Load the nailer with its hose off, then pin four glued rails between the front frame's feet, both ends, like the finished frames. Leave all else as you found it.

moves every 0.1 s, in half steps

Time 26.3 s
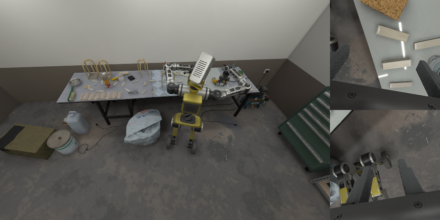C550 R674749558495599487593500463042e703707499 L585765592502600508542492590110e514705578

L459460489495570507500
L461460490493570506500
L460458487494570504500
L460458487494570504500
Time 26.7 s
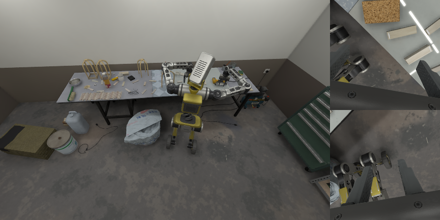C550 R674749558495599487593500463042e703707499 L577756589502600503582497557110e506703576

L460460487495570502500
L461460490495568502500e468488488
L461460490493566502500e473488488
L466464489493562502500
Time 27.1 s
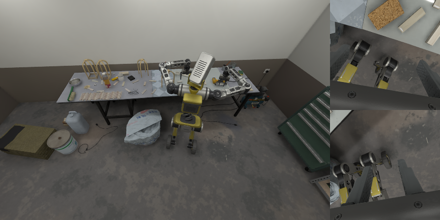C550 R674749557495599487593500463042e703707499 L568747587501600498599499511110e498701573

L473472492495550502500
L481478495497536501500
L489488496497520501500
hold
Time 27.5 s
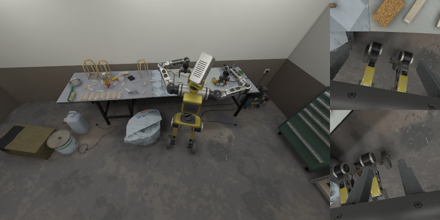C550 R674749558495599487593500463042e703707499 L565744585499600496599500488110e496701572

L500500500500500500500
hold
hold
B497500502
B491500505
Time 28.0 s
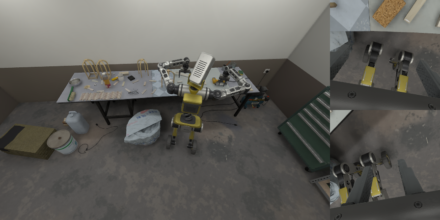C550 R673749557495599487593500463042e703707499 L564744585500600496599500489110e495701572

B484500509
B478500513
L500500500 B472500517
B466499520
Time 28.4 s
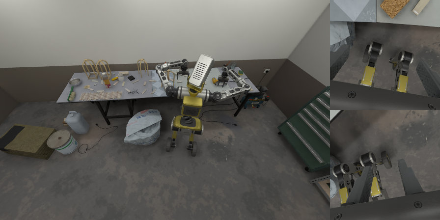C550 R668749551496599487595500467042e700707495 L558744574500600496600500493110e490701560

B460499523
B455499526
L498500499 B450499529
B446498532
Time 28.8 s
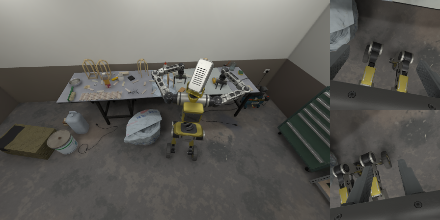C550 R659749539497599487597500475042e696707485 L547744553500600496600500501110e481701535

R500500500 B442498535
B438498537
B434498539
B431497540
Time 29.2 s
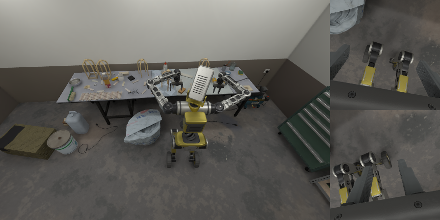C550 R648749521498599486599500486042e691707473 L535744522501600496599500513110e472701498

B430497542
R500500500 B428497543
B427497543
B426497543
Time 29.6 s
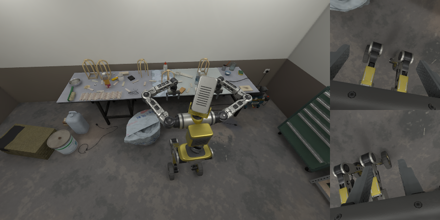C550 R638749499500599486600500499042e687707457 L526744486501600497597500525110e467701454

B426497544
B427497544
B428497543
B430497541
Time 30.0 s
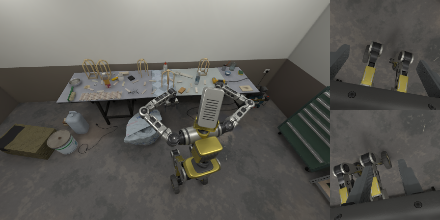C550 R631749476502599486599500512042e685707440 L522744448502600497593500538110e467701408

B432498540
B435498538
L500500500 B438498537
B442498535
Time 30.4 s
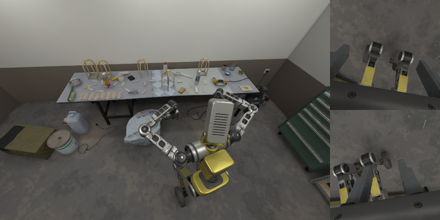C550 R627749455503599487597500524042e685707425 L522744415502600497588500548110e472701368

B446498532
B451499529
B456499526
B462499523
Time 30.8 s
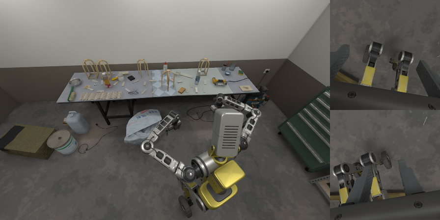C550 R626749439504599487595500532042e686707414 L525744390502600497583500555110e479701338

B467499519
B473500516
R502500501 L501500503 B479500513
B485500509
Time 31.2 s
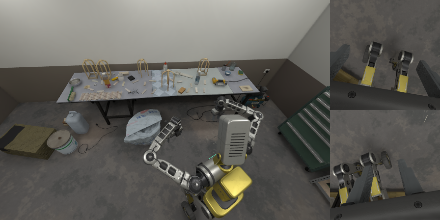C550 R626749431505599487593500536042e687707408 L527744377502600497581500559110e485701322

B491500505
B498500502
B504500505
B509500510
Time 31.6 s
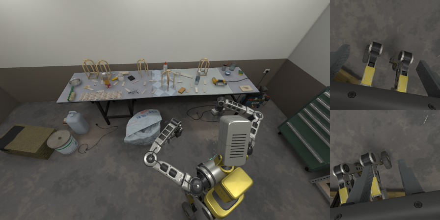C550 R624749431505599487593500537042e687707408 L526744376502600497580500560110e486701319

B513500517
B518500524
R498502499 L498502499 B523501531
B528501537
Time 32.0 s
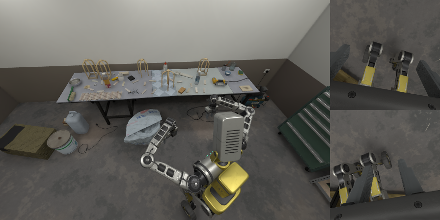C550 R610749439506599488590500544042e676707419 L516744377502600497575500566110e481701317

B532501542
L500500500 B536502547
R497500501 B540502552
L498500499 B544502558
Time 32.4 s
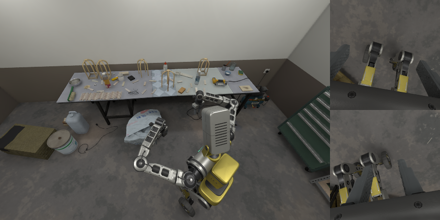C550 R580749451508599489582500557042e650707440 L497744376503600498564500576110e472701312

B548503563
B551503567
B554504571
B556504574
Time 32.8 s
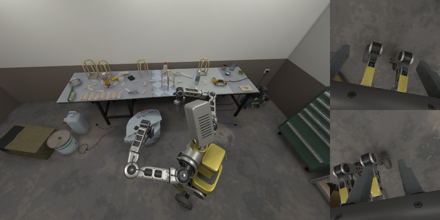C550 R538749461510599491569500573042e609707464 L472744370503600498547500588110e460701302

B559504577
B561504580
L501500498 B563505582
B564505584
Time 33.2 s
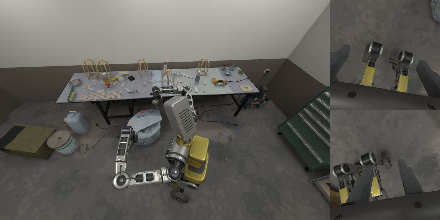C550 R486749461512599493549500587042e555707481 L444744357504600499525500597110e449701289

B565505585
B565505585
B565505585
B565505586
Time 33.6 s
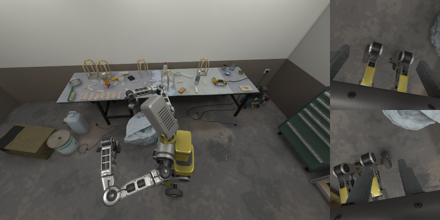C550 R432749448513599497525500597042e495707485 L418744336504600500499500600110e441701271

B564505585
B564505583
B562505581
B561505580
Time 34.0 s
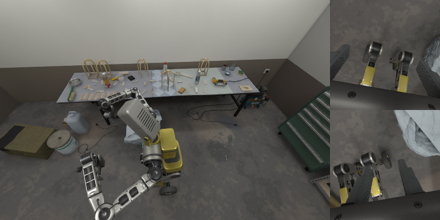C550 R386749422514599500500500600042e436707473 L400744311504600501475500597110e438701253

B558504577
B556504574
L500500500 B553504570
B550503566
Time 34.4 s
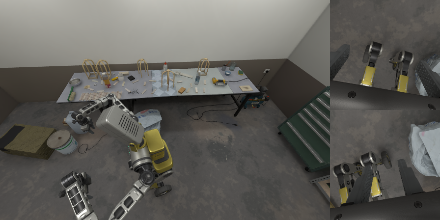C550 R351749390514599503479500598042e389707451 L389744284503600502454500589110e439701236

B547502561
B544502557
B540502552
L500500500 B535502547
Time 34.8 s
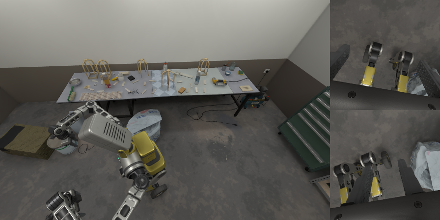C550 R330749361513599505463500593042e355707426 L385744263503600502440500580110e442701224

B531501541
B527501535
R501500503 L499500502 B522500528
B517500522
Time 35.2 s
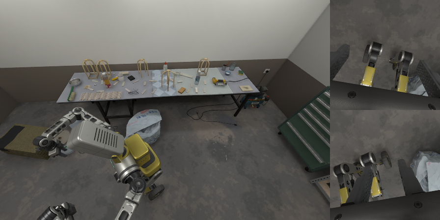C550 R320749343512599507454500589042e337707408 L384744251503600503432500574110e445701217

B512500516
B508500510
hold
R499500502 L499498502 B502500497
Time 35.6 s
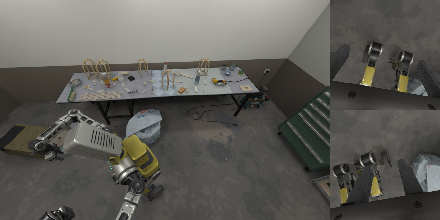C550 R317749338512599507451500587042e332707402 L384744248503600503430500572110e446701214

B505500490
L498500499 B510500483
B515500477
R500500500 B519500471
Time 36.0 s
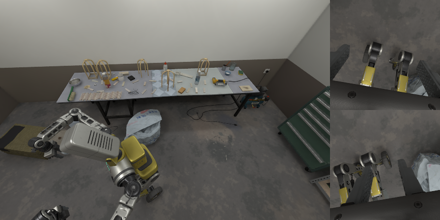C550 R314749343512599506456500590042e332707405 L375744248503600502435500576110e437701212

B523499464
R499500502 B526499458
L497500501 B530499452
B533498447
